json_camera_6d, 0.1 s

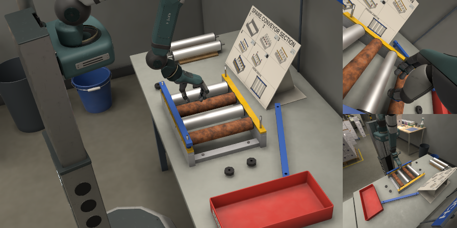R 86 -59 1785, 13 79 60, 98 -18 1, 34, tips 15 22 124, 24 71 125, 6 71 125. Base. Camera 1220, -12 -79 -60
{"arm": {"position": [0.086, -0.059, 1.785], "rotation": [-0.117, -0.593, 0.797, 0.984, -0.176, 0.013], "gripper": 0.034, "thumb": [0.015, 0.022, 0.124], "index": [0.024, 0.071, 0.125], "middle": [0.006, 0.071, 0.125]}, "base": [0.000, 0.000, 0.000]}

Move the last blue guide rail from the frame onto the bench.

{"arm": {"position": [0.038, -0.059, 1.809], "rotation": [-0.190, -0.582, 0.790, 0.974, -0.213, 0.078], "gripper": 0.034, "thumb": [0.015, 0.022, 0.124], "index": [0.024, 0.071, 0.125], "middle": [0.006, 0.072, 0.125]}, "base": [0.000, 0.000, 0.000]}
